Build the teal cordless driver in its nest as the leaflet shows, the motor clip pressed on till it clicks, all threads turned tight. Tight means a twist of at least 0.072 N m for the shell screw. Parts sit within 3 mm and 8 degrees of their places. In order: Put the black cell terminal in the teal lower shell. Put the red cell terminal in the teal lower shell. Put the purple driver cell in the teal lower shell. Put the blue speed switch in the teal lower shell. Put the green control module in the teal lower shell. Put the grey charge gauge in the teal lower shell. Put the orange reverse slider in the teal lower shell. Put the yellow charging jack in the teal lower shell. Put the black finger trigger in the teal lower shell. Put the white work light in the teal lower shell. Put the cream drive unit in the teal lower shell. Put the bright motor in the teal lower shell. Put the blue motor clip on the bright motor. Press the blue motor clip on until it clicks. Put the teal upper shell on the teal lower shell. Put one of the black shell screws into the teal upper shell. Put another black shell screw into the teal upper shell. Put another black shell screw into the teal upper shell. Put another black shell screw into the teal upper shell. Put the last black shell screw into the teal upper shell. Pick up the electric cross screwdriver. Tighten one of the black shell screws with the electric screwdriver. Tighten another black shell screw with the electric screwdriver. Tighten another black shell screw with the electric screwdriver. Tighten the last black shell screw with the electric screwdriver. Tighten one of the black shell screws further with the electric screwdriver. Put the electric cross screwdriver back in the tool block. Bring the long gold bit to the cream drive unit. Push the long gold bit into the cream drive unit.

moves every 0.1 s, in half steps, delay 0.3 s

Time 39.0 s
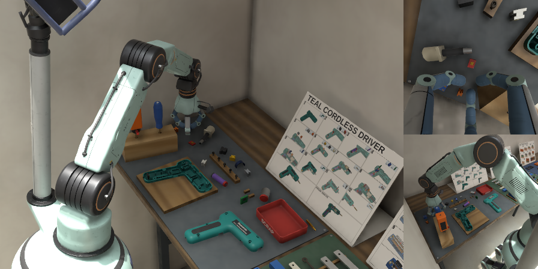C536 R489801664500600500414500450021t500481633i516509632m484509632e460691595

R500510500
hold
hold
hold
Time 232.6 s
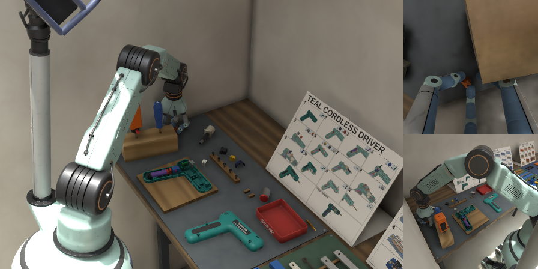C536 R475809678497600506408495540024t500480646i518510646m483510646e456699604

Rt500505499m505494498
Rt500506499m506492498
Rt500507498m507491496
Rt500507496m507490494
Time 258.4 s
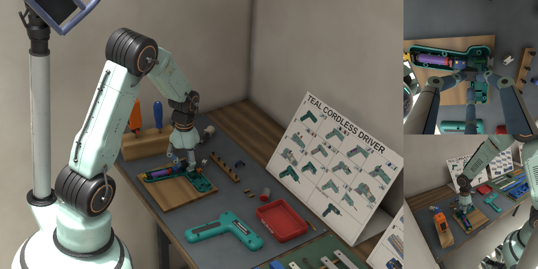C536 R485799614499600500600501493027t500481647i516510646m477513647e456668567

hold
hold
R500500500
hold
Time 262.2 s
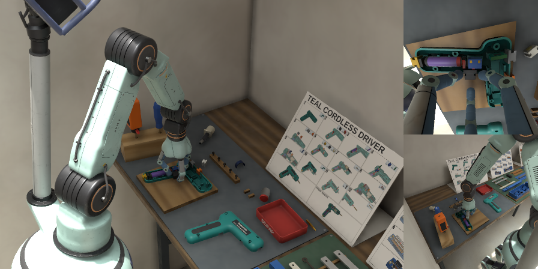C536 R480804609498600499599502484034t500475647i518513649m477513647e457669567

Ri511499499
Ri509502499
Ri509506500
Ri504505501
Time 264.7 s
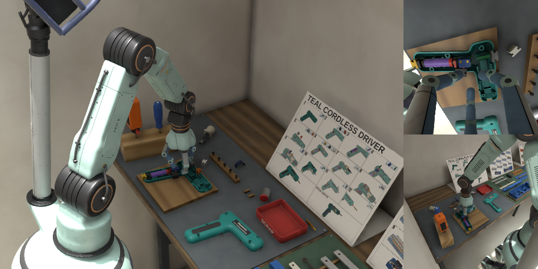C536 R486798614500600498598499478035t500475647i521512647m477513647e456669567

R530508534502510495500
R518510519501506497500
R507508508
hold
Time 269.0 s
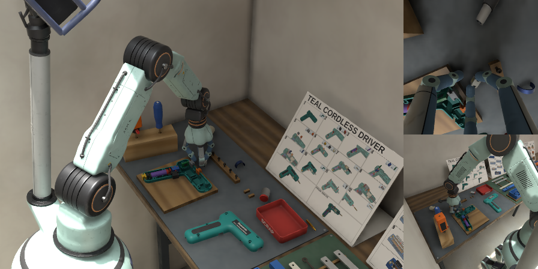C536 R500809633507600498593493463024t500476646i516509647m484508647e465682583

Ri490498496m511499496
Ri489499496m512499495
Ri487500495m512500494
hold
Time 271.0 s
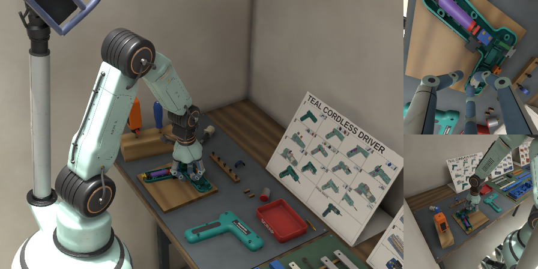C536 R491800602505600507587492548022t500476646i515508647m486508647e456666559

hold
R498502501
R498504501499500503500
R499504498499502503500
R499504498499502503500
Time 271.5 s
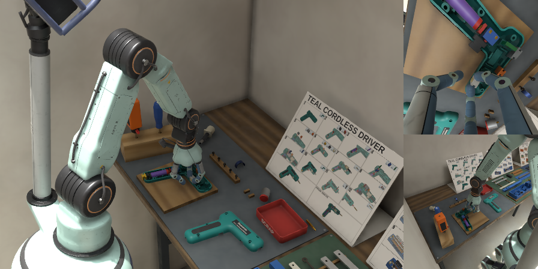C536 R491802601506600507586492550022t500476646i515508647m486508647e457666560

R500504500
R500504500
hold
R500502500
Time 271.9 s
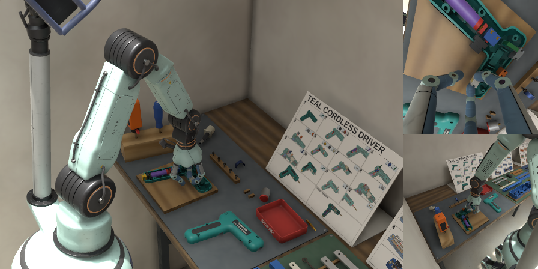C536 R491803601504600506587494550022t500476646i515508647m486508647e458666561

R501502502
R501504502
hold
R500502500
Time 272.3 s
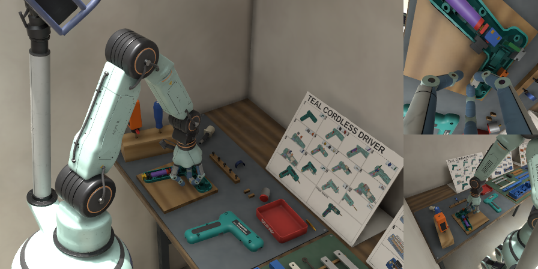C536 R491803601504600506587494550022t500476646i515508647m486508647e458667561

R499502498
R499504498
hold
R500502500
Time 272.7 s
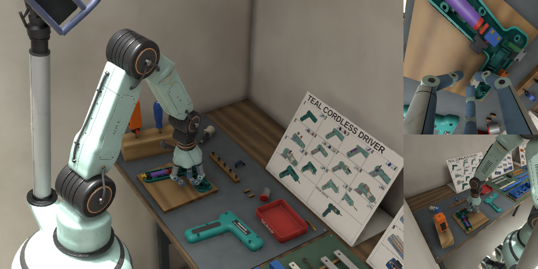C536 R491804601504600506587494550022t500476646i515508647m486508647e458667561

hold
hold
Ri504502500m496502500
Ri507504500m493504500
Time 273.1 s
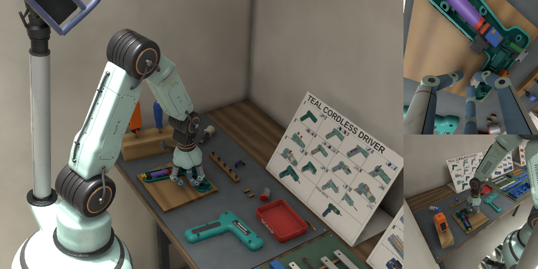C536 R491804601504600506587494550022t500476646i515508647m486508647e459667562

Ri509505500m491505500
Rm494503500
Ri500501500m501500500
Ri496498500m505497500
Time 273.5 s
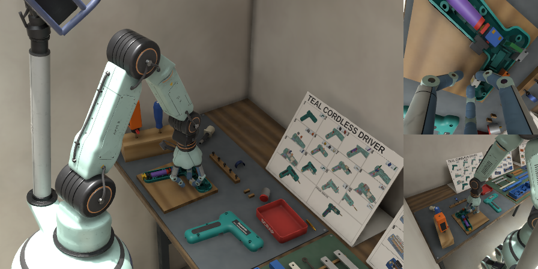C536 R491804601504600506587494550028t500476646i519510647m482510646e459667562

Rm508496500
hold
Rm501499500
Rm498501500
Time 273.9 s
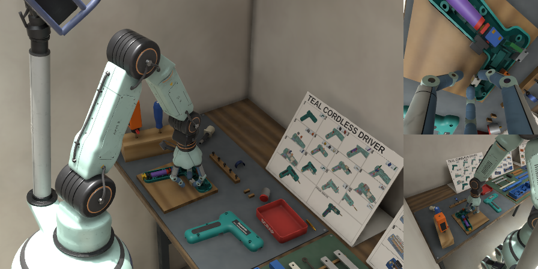C536 R491804601504600506587494550030t500476646i520512647m481511647e459667562

Ri500500499
hold
Rm499501500
R500492500
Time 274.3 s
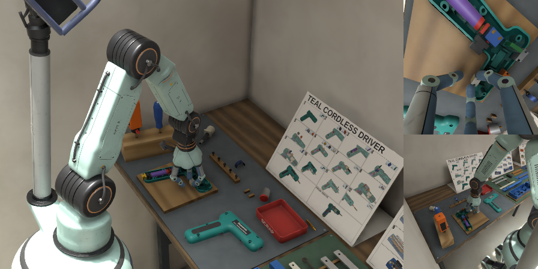C536 R491804601504600506587494550027t500476646i518510647m484509647e459667562

R500484500
R500478504500502500500
R504476516
R509476541499508503500
R517480568499512503500
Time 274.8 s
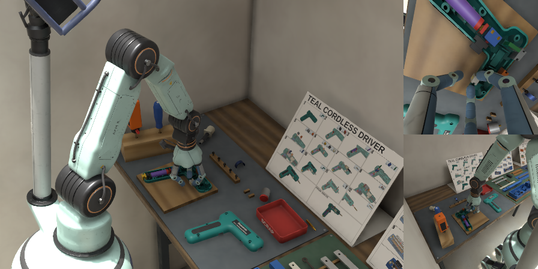C536 R491803601504600506587494550028t500476646i518510646m482510647e458667561

R524488591499516503500
R527494605499518503500
R528496613499520503500
R529496615499520503500
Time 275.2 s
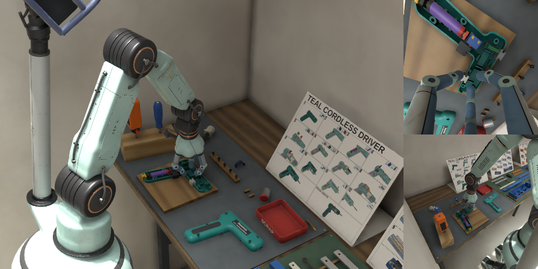C536 R493798609503600505589495545028t500476646i518510646m482510647e457667563

R529496615499520503500
R530496613499520503500
R529496609498520501500
R526496601500518500500
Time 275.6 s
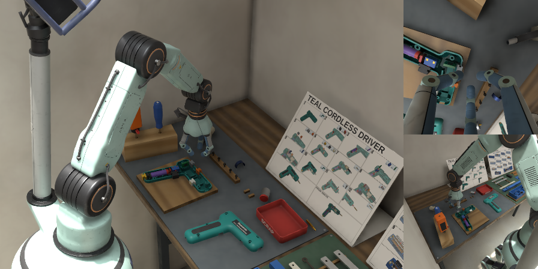C536 R499797633502600503595498531028t500476646i518510646m482510647e462676576

R523498588500514500500
R520502569500512500500
R513506546500508500500
R506510528502504499500
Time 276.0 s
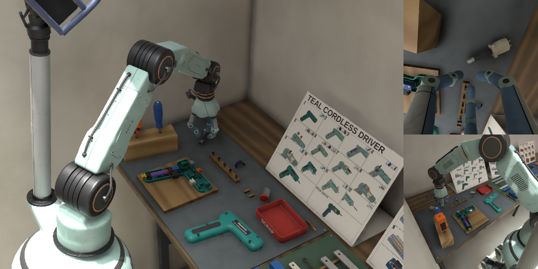C536 R505796657500600500599499517028t500476646i518510646m482510647e467690590

hold
R501502502
hold
hold
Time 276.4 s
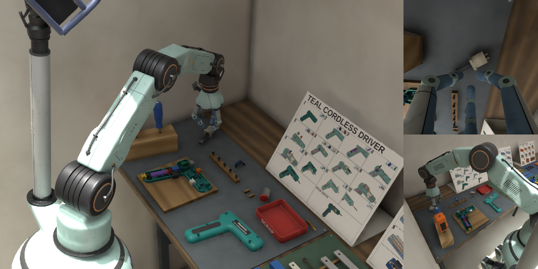C536 R508797668500600500599500510028t500476646i518510646m482510647e468700598

Rt500509500i510506500m504497500
Ri511506501
Ri511507501
Ri512507500m502499500
Ri512507500
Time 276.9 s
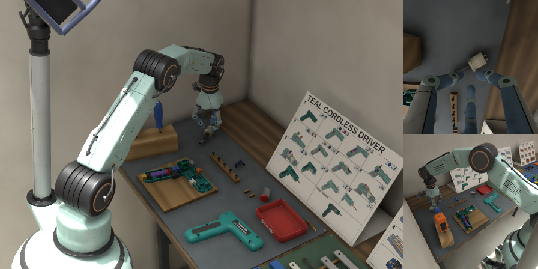C536 R508798668501600500599499510028t500477647i520511646m483510647e468700598

Ri512507499
hold
hold
hold
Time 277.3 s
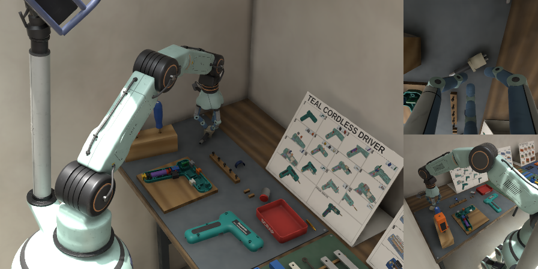C536 R508798668501600500599499510031t500485646i534520647m486508647e468700598

hold
R499504503
R496510506500502500500
R491518510
R490526512500502500500
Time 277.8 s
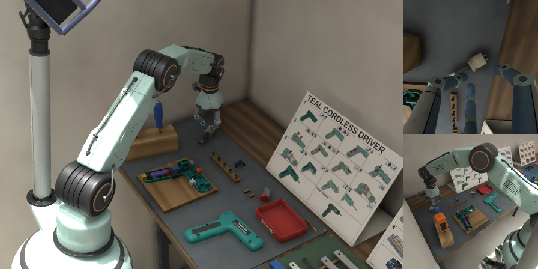C536 R508798668501600500599499510037t500485646i542525646m486508647e468700598

R491530510
R493528505501502502500
R496520501
R500514500
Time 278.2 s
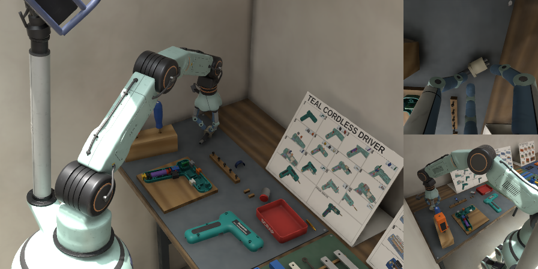C536 R507801670501600500600499509037t500485646i542525646m486508647e468703600

hold
hold
hold
Rt500504500i489493500m504498500
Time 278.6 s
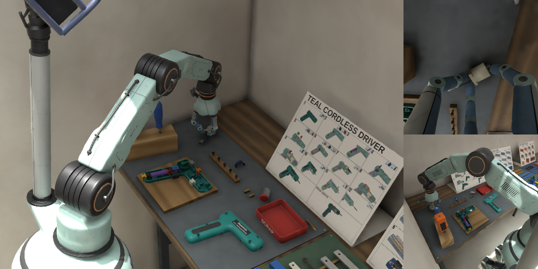C536 R506806670500600501600500508037t500485646i542525646m486508647e469705601

hold
Rt500503500i490494500
Rt500503499i488493499
Rt500504499i486492499m504499499
Rt500506498m506499497
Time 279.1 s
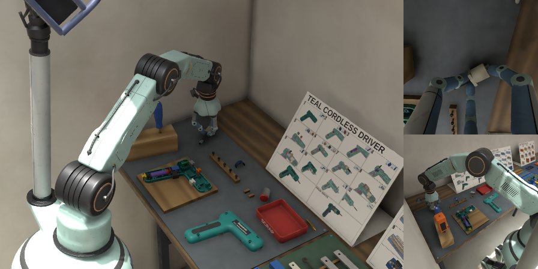C536 R506806670500600501600500508031t500487647i538522647m488507647e469705601

Rt500508498m507499497
Rt500509497m508499496
Rt500508496m509499495
hold
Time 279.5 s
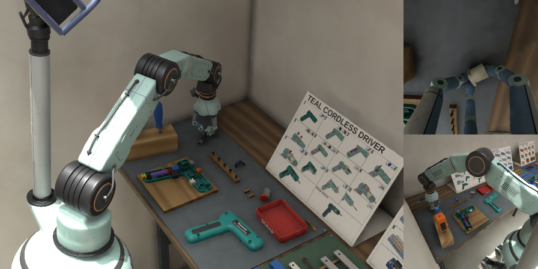C536 R506806671500600501600500508030t500487647i537521648m488506647e469705601

hold
hold
R499488498t500498501m500498501
R500472494498498501500t500496501m500497501
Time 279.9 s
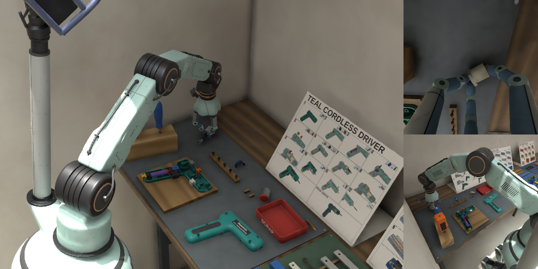C536 R506806670500600501600500508028t500490646i537522649m490507646e469705601

R498454473497488499500t500495501m501496501
R496446446499478498500t500498500m503499500
R492460413500466500500t500502499m506502499
R490484388498456501500t500506497m508506497
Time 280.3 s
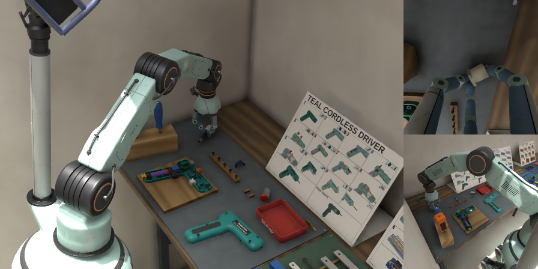C536 R506803670500600500600500509029t500487647i536521649m488505647e468703600

R489496380498452501500
R490500378498450501500
R489500376496450500500
R489500380496450500500
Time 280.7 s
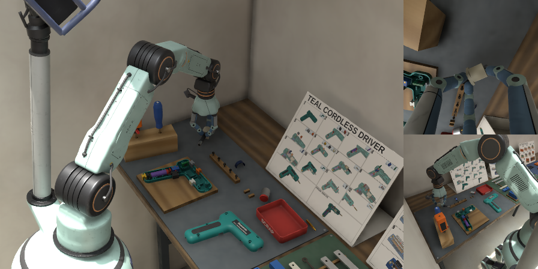C536 R504795653500600500595500533029t500485647i536520649m489503648e466687588

R489500382498450501500
R491504386498454501500
R491512405498462501500
R494520427496470501500
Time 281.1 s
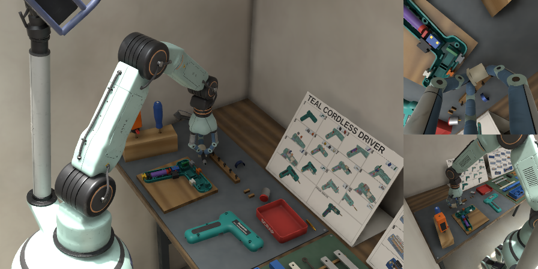C536 R502795626501600499576500565028t500488646i537520649m489506647e463675573

R498524460496482500500
R498524484
R499516496
R500506500500500500500
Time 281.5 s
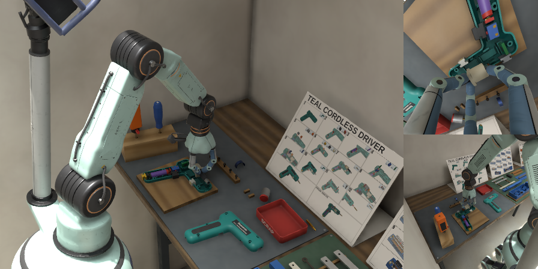C536 R499798605500600499553501585028t500488646i537520649m489506647e461669563

R500500500t500501501m501500500
Rt500502502
Rt500502502
R500502500501500502500t500504501m503501499
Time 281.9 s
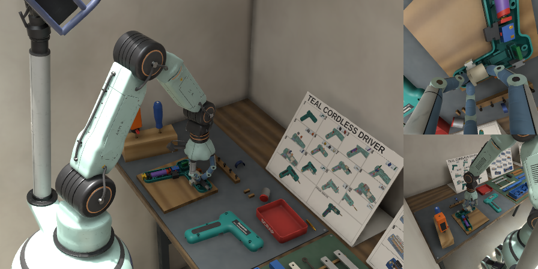C536 R499801603500600498551502586028t500488646i537521649m489506647e462670564

R502504499t500505499m505502498
R502504499t500505496m507503497
hold
R498502501
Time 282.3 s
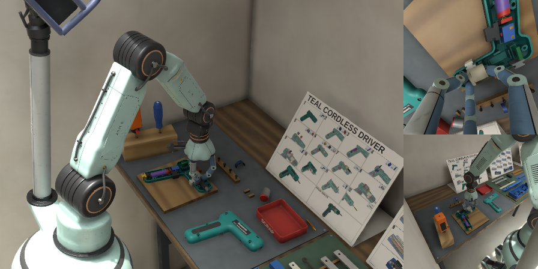C536 R499801603500600498550502586029t500487649i536521649m488505647e462670564

Rt500499498m501499500
R500504500m501498501
Rt500499499m502498501
R500500500
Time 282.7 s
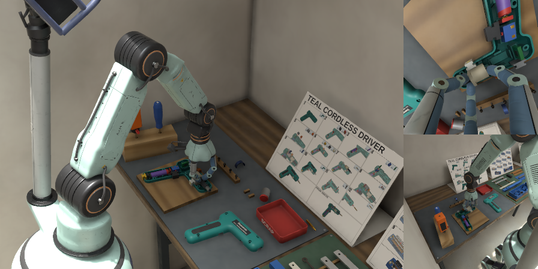C536 R499802603500600498551502586028t500489647i537521649m490507646e463670564

Rt500503500m505501499
Rt500505501m506504498
hold
hold
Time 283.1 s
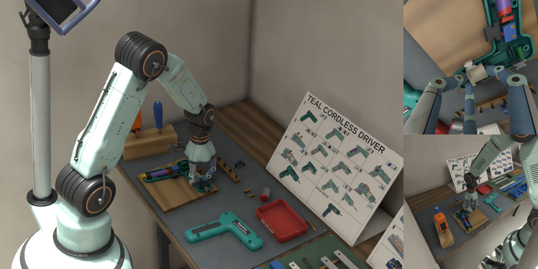C536 R499802603500600498550502586029t500486646i536520649m488504648e463670565

Rt500501498m502501498
Rt500501497m502500497
Rt500500496m503500497
R500498500t500501497m504500497
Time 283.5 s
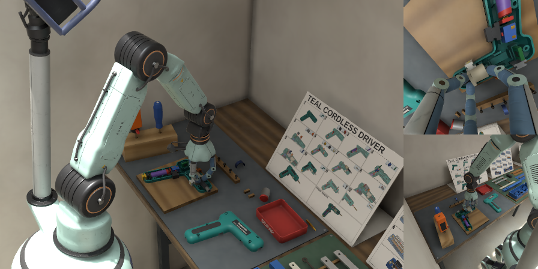C536 R499802603500600498550502586028t500488648i537521649m489506648e463670565

R500496500t500503498m506501498
Rt500504500m507502499
R501498502
hold
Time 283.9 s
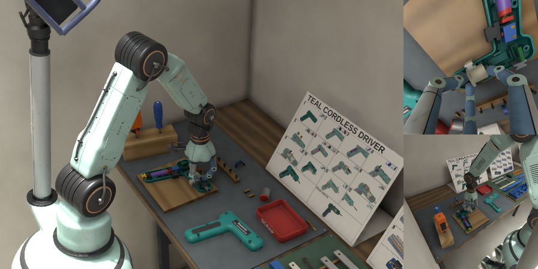C536 R499802603500600498550502586029t500487645i536521649m488505646e463670565

R500500500
R500502500
hold
R500502500
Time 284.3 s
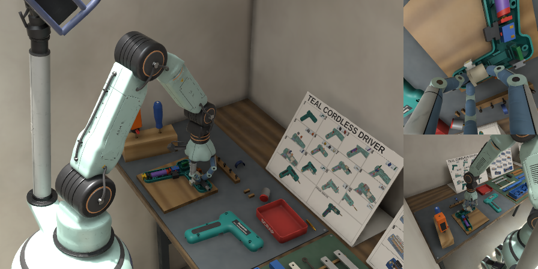C536 R499802603500600498550502586028t500488646i536521649m489506647e463670565

R500504500
hold
R500500500
hold
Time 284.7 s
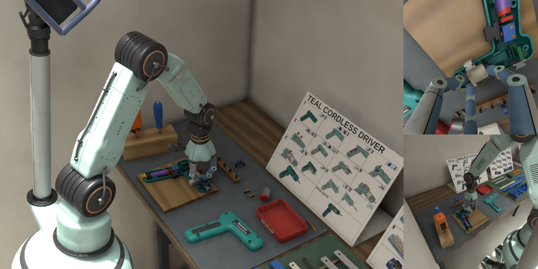C536 R499802603500600498550502586028t500488646i536521649m489506647e463671565

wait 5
R500498500
hold
R500496500501502502500
R498496501503504501500
hold
R500500500500502500500
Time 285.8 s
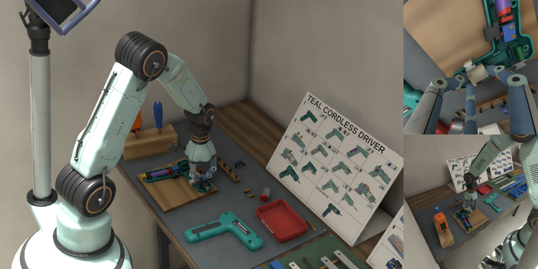C536 R499802603500600498550502586028t500488646i536521649m489506647e463671565

R500500500
R500502500
hold
R500502500
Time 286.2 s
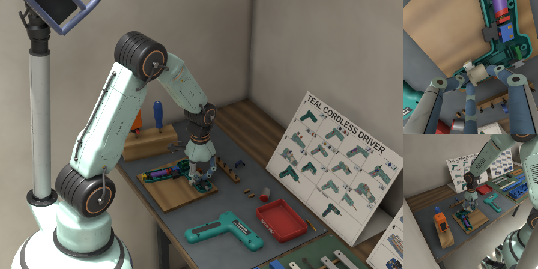C536 R499802603499600499552501585028t500488646i536521649m489506647e463670564

R500502500
R500502500
R500504500
R500500500
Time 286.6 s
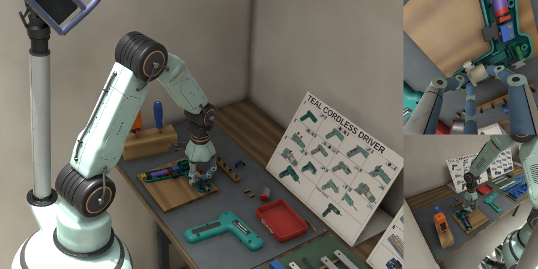C536 R499802603499600499552501585028t500488646i536521649m489506647e463671565

Rt500500501m501500500
Rm502499500
Rt500501502
Rt500502501m504500499
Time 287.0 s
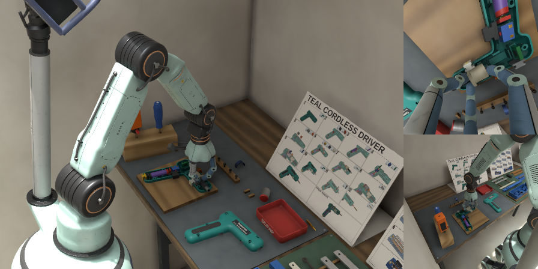C536 R499803603499600499552501585028t500488646i537521649m489506647e463671565

Rt500504500m505501498
Rt500504498m507502498
R500502500
R500500500
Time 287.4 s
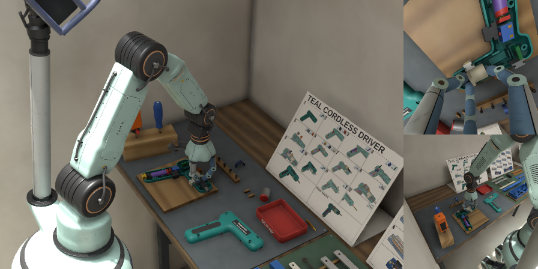C536 R499802603499600499552501585029t500487648i536521649m488505647e463671565

hold
R498498501
hold
hold
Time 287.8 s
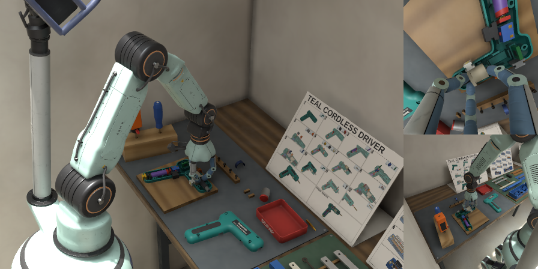C536 R499802603499600499552502585028t500488647i537521649m489506647e463670565

R500500500
R500502500
hold
R500502500
R500502500
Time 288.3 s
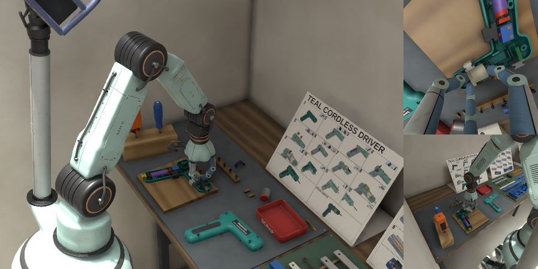C536 R499802603499600499552501585028t500488647i537521649m489506647e463670564

R500502500
R500504500
hold
R500502500
